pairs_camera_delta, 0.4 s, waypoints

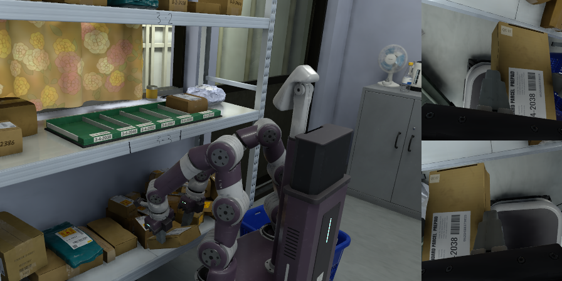R -95 318 1468, -26 92 27, 58 -7 81, 0. L -174 343 1370, -3 81 58, 65 -43 63, 0. Base. Camera 956, 7 -95 -31

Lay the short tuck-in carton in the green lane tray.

R: position x=+55 y=+45 z=+4 rotation rx=-8.4 ry=+2.7 rz=-6.1 | L: position x=+60 y=+41 z=+9 rotation rx=-7.3 ry=+3.0 rz=-7.5 grip=+1 | base forward=+0 left=+0 turn_left=+0.0
